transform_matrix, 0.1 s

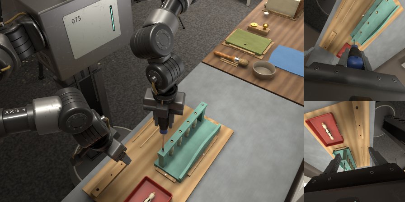R 460 -209 204, -4 31 -95, -99 -13 0, 84. L 524 -63 280, 0 0 -100, 84 54 0, 32. Base. Camera 860 -433 925, -49 47 -74, 71 71 -2
right matrix: 0.120 -0.992 -0.041 0.460 -0.943 -0.126 0.307 -0.209 -0.310 0.002 -0.951 0.204; gripper: 0.084
left matrix: -0.545 0.839 0.002 0.524 0.839 0.545 -0.001 -0.063 -0.001 0.001 -1.000 0.280; gripper: 0.032
base: 0.000 0.000 0.000

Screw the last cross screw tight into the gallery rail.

left matrix: -0.523 0.853 0.001 0.524 0.853 0.523 0.000 -0.063 -0.001 0.001 -1.000 0.274; gripper: 0.000
